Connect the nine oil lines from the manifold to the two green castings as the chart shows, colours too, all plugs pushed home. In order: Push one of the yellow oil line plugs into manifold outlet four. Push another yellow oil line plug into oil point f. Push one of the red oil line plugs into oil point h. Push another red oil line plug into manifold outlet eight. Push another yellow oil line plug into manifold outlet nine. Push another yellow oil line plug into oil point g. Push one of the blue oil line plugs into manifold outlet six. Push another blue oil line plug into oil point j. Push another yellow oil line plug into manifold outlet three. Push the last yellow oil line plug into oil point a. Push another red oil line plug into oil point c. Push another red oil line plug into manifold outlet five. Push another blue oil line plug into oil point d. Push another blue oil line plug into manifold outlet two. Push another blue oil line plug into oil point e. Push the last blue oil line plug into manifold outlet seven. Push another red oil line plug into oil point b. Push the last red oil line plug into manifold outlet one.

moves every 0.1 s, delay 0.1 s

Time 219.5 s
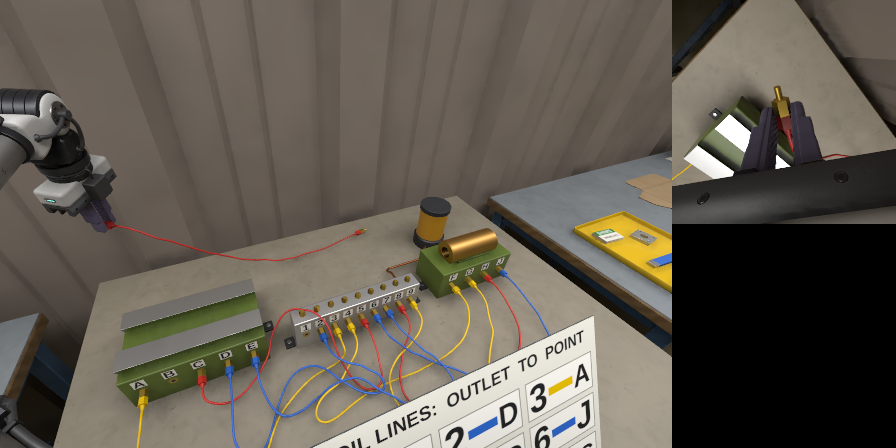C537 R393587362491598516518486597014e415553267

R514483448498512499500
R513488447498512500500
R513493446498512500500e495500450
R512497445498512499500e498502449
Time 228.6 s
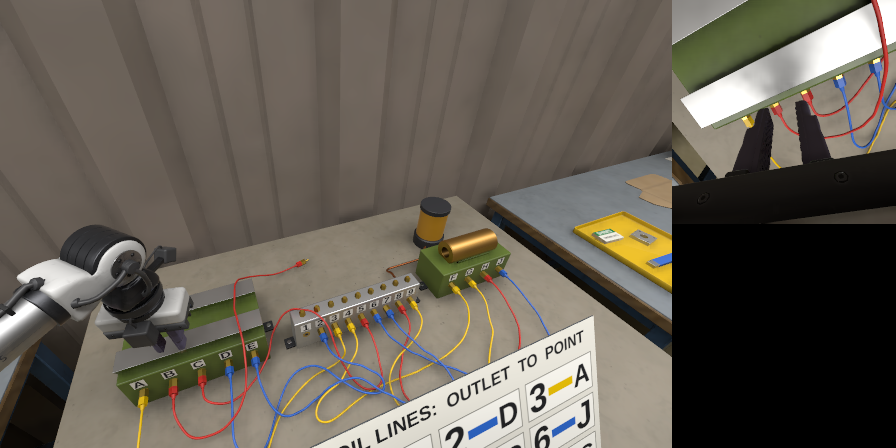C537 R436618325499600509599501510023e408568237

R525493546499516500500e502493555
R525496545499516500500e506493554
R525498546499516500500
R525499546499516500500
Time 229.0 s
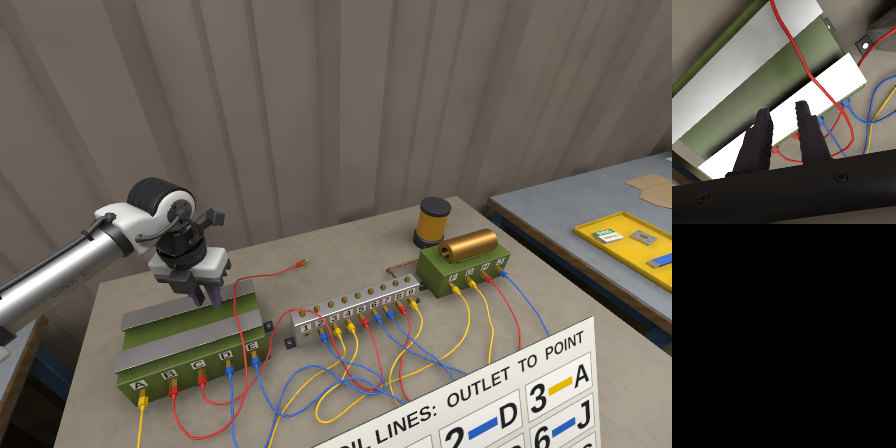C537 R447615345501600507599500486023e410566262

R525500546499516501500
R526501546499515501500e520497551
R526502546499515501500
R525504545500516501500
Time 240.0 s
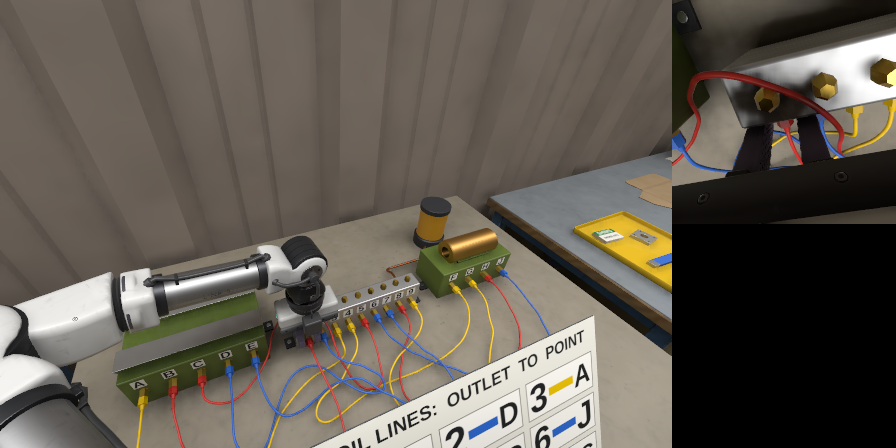C537 R491641337499600501593500537022e419565284

R502454495499500500540
R503450492499500500540e501475491
R505450488499499499540e501474489
R507453483499499499540e501476488
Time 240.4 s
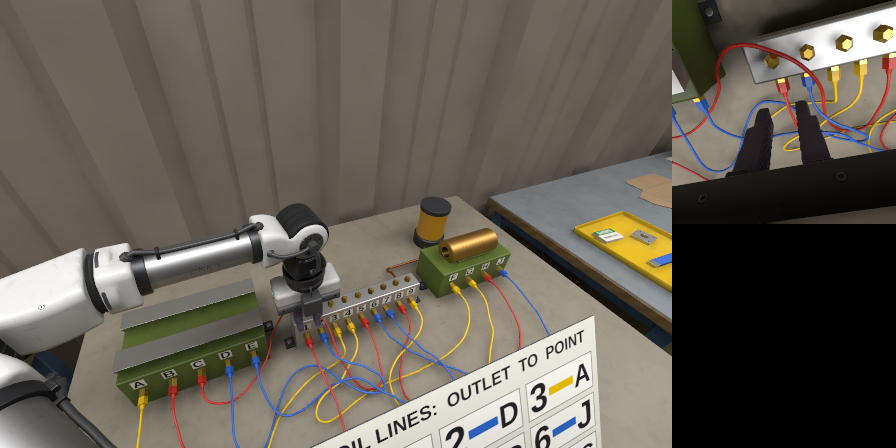C537 R492621334500600501593500536029e419555280

R508458479499500500540
R508469481500500500529
R506479486500500500500
R503490492
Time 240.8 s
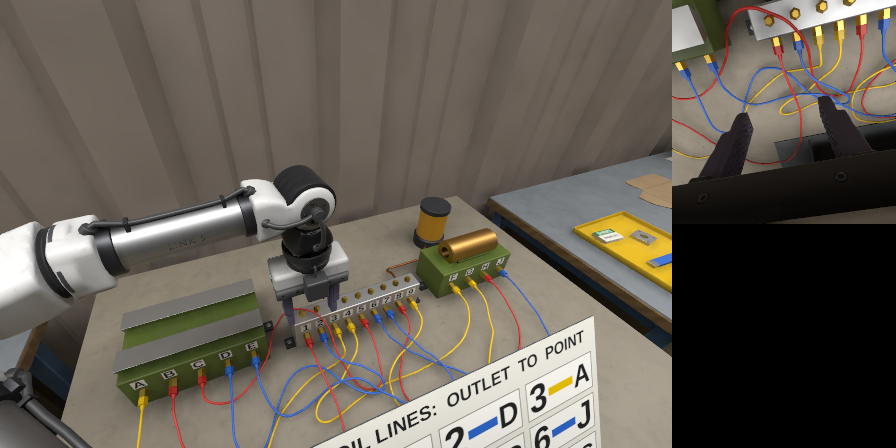C537 R495605326500600501593500537069e419549276

hold
hold
R500500500
hold
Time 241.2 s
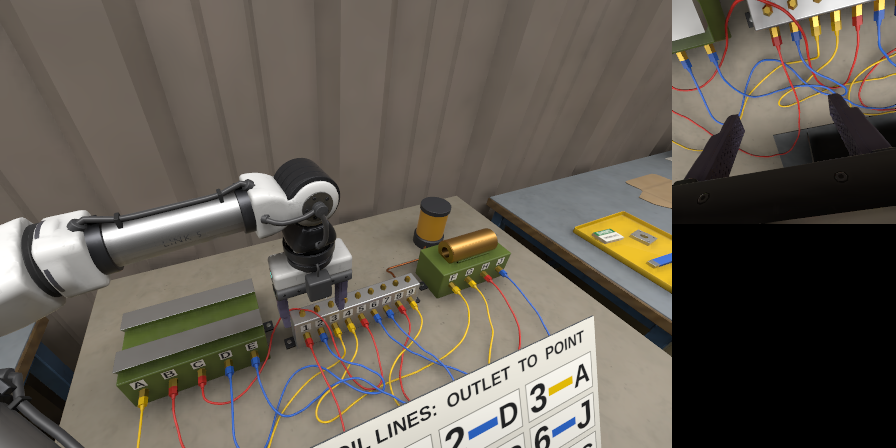C537 R496604324500600500593500537080e419549275

hold
hold
hold
hold
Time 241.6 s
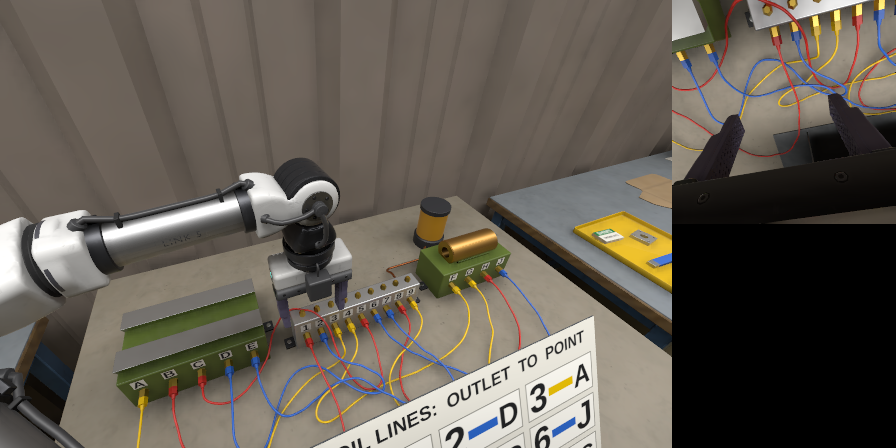C537 R496604324500600500593500537080e419549275

hold
hold
hold
hold
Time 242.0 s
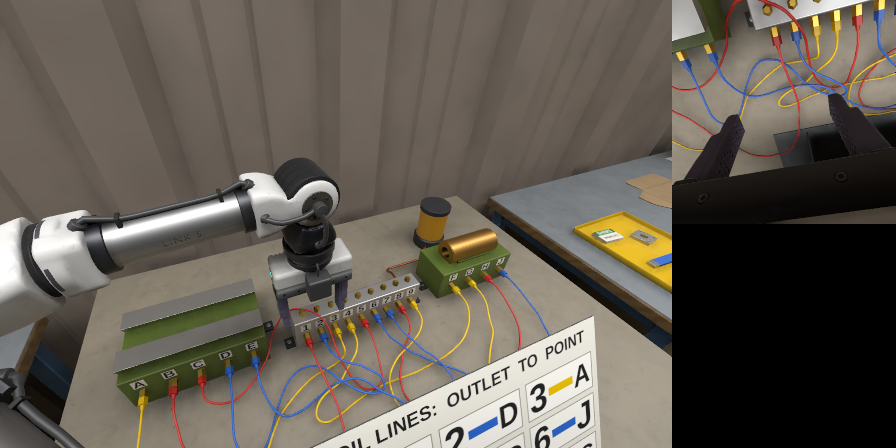C537 R496604324500600500593500537080e419549275

done
